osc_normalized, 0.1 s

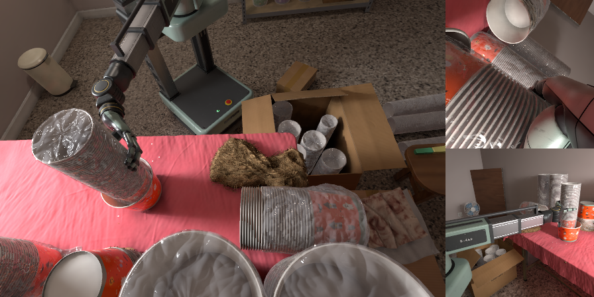R 608 -639 965, 53 -85 1, 85 53 -1, 96, tips 16 -15 120, 22 116 117, 5 117 118, -12 116 116. Camera 1032 -534 1450, -43 23 -87, 66 74 -13

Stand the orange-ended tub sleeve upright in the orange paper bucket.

[0.045, 0.020, -0.005, 0.000, 0.000, 0.000, -1.00, 0.000, 0.000, 0.000, 0.000, 0.000, 0.000, 0.000, 0.000, 0.000, 0.000, 0.000, 0.000]
